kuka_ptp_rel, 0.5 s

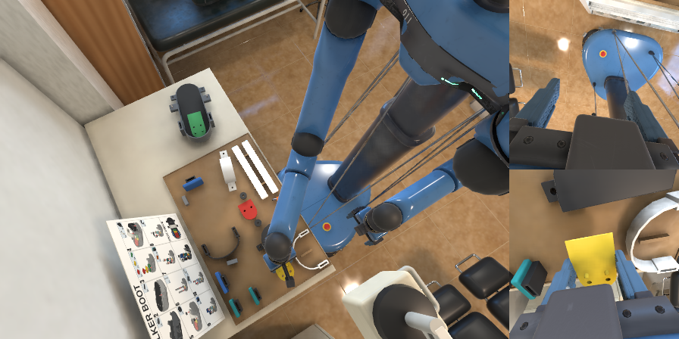R joints -42 27 66 9 -85 132, 459 178 70, 0 21 -98, -100 0 0, 57. L joints 0 -46 140 0 -95 0, 166 216 104, 0 0 -100, 0 -100 0, 94. Torso joints 755. Base. Camera 546 169 1121, -16 -30 -94, -87 50 -1

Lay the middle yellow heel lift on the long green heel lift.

R: PTP_REL {A1 3.49, A2 -2.01, A3 3.48, A4 0.41, A5 -1.95, A6 -2.71}
R: GRIP(46.8)
L: PTP_REL {A1 -0.43, A2 0.05, A3 0.00, A4 -0.03, A5 -0.06, A6 0.43}
